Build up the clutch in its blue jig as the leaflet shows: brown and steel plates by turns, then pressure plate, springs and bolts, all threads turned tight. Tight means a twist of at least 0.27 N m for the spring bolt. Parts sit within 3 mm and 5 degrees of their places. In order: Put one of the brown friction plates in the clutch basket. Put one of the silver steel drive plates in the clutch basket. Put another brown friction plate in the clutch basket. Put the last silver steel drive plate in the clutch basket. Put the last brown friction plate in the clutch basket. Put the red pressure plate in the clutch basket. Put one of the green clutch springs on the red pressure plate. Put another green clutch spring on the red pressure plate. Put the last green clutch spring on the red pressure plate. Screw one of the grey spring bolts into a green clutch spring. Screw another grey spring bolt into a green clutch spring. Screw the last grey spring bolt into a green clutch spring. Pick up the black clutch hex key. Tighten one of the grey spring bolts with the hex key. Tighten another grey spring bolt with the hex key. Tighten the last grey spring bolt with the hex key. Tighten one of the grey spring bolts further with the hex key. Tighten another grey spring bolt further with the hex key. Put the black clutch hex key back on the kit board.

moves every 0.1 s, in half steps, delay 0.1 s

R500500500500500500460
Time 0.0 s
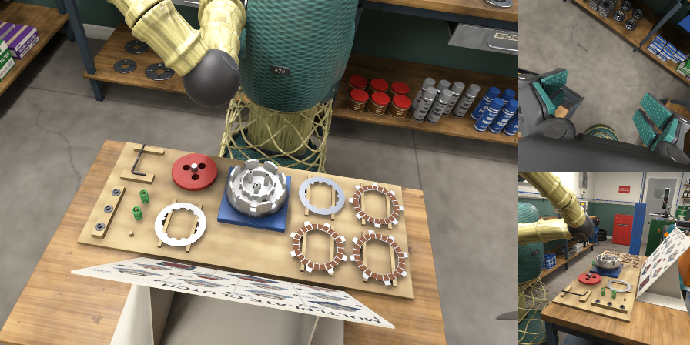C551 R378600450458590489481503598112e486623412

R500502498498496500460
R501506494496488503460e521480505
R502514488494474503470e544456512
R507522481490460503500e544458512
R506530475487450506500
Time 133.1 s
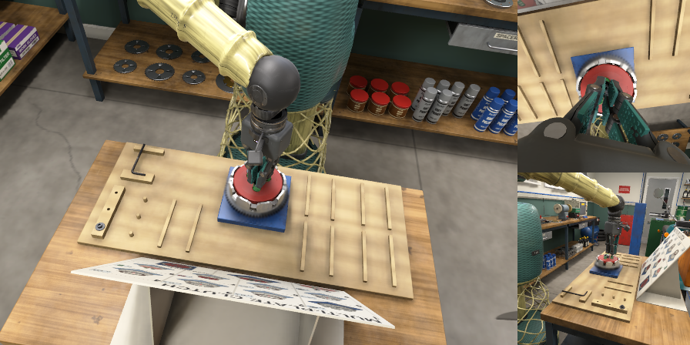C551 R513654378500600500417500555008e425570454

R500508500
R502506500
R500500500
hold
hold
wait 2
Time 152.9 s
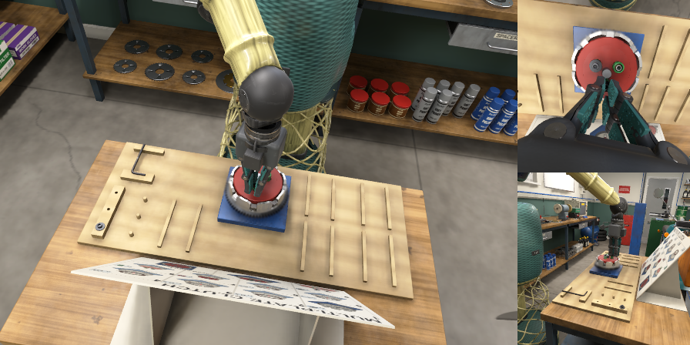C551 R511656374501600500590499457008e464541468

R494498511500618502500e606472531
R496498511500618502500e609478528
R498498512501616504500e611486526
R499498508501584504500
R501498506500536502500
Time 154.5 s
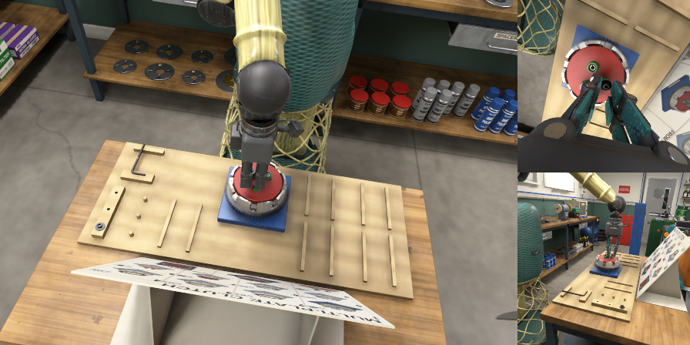C551 R509654376500600500496500400018e495534477

R432482492498546500500
R405486488498560500500
R387490486500566500500e491504491
R382496483500566500500e485508482
R378508484500566502500e488514475
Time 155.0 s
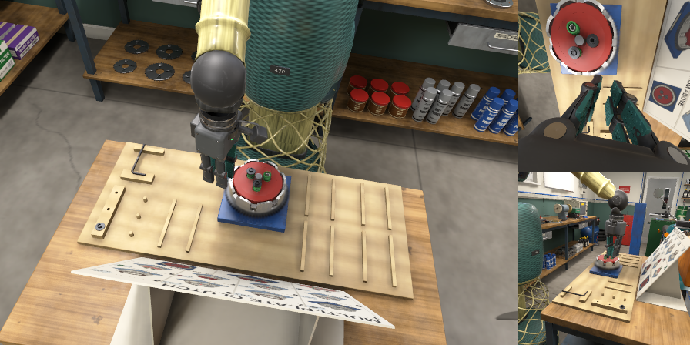C551 R489650373500600500454500411018e495534478

R381518485500566502500
R385530485500566502500
R387540486498566502500
R387548486499566504500
R391548486501566504500e480538444
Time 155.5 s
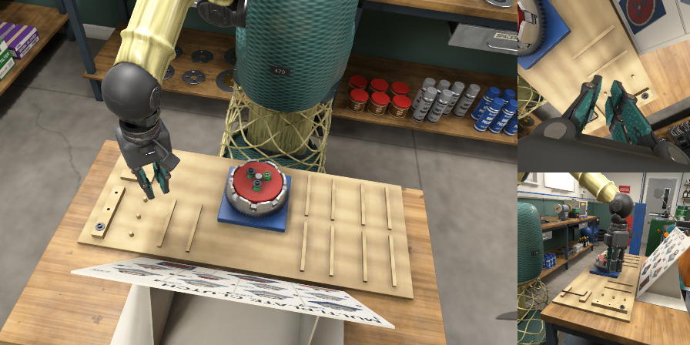C551 R457656369501600500411501455018e491540468

R403546488500564502500
R420540490498560502500
R447528494498546502500
R473518496498530502500
R490508497
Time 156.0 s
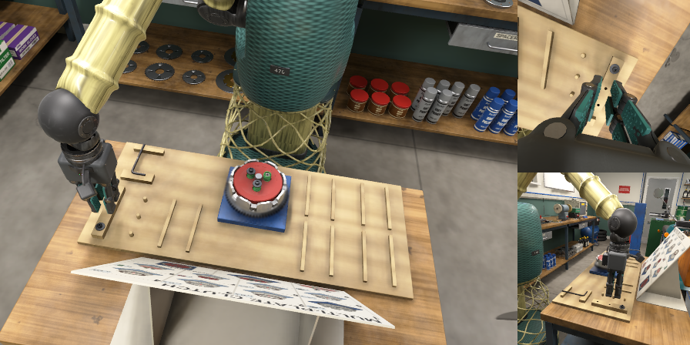C551 R433667366501600500400501509018e486549455

hold
R500500500500500502500
hold
hold
hold
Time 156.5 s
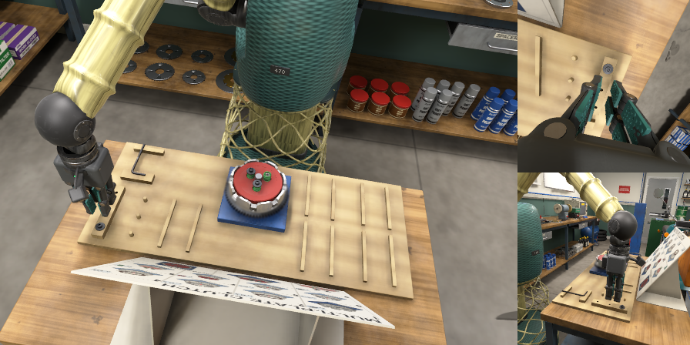C551 R432668366500600500401500515018e487550454

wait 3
R501504492
R499512480500498500500
R500524472
R498530474500498500500
R499524482
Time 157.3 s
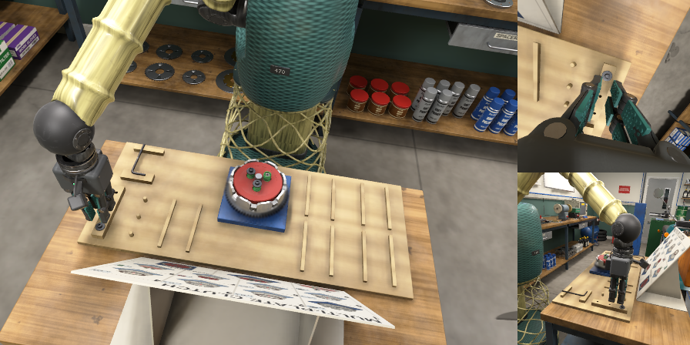C551 R432671362500600500401500514018e486553451

R501514494
R502506500
R500502502
hold
hold
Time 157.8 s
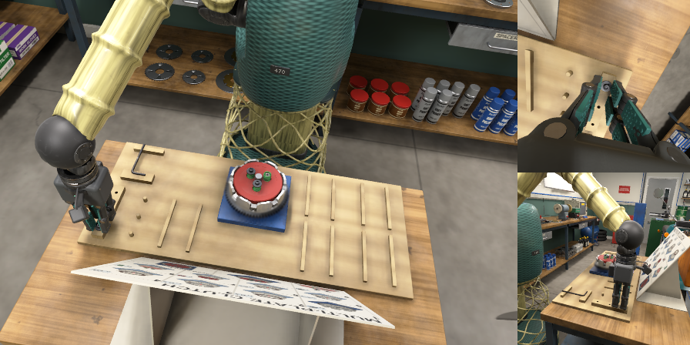C551 R432675360500600500401500513018e485556448

hold
R502498500500498500482
hold
R500500500
hold
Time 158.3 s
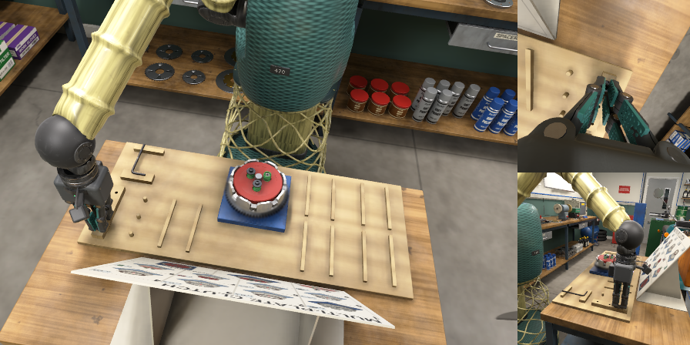C551 R432675360500600500401500512008e485555448

R500496500
R500490500
R506478501
R519466505500498500500
R540456512500492500500
R561450519500488500500
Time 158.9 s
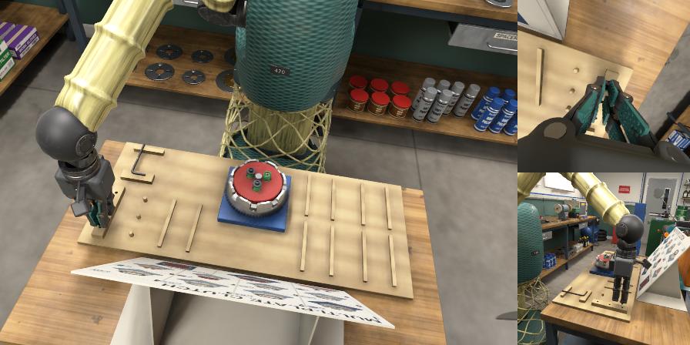C551 R434669361500600500401500511008e487554450

R582446524500484498500e544460550
R599446528502480498500e525452563
R608448531502478500500e522452568
R608450533502478500500e520454568
R612454532502478498500e514458565
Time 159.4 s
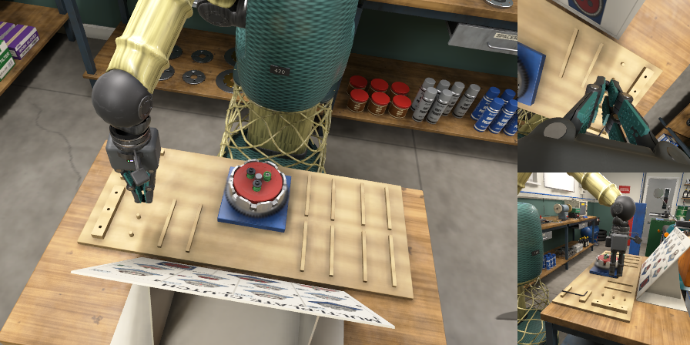C551 R456657367499600500400499496008e496542465

R612462532502478498500e523466559
R614476534502478498500e536476551
R618488533500478498500e515478548
R620496535500476498500e508480541
R616500535502476498500e521486535
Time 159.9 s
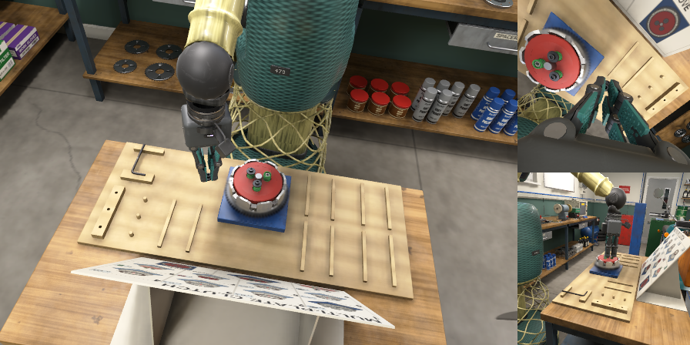C551 R490648377499600499404499473008e503534480

R612506532502478498500e526492526
R601512528502480498500e500492516
R576512521500484498500e487492510
R546510513500490498500e493496505
R527506508
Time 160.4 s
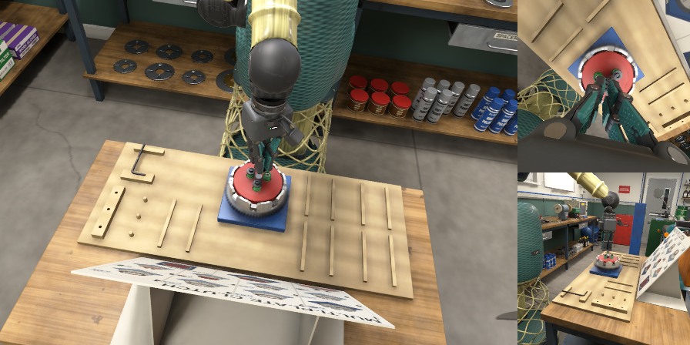C551 R514650385500600500410499456008e507531487

hold
hold
R498500500
hold
hold
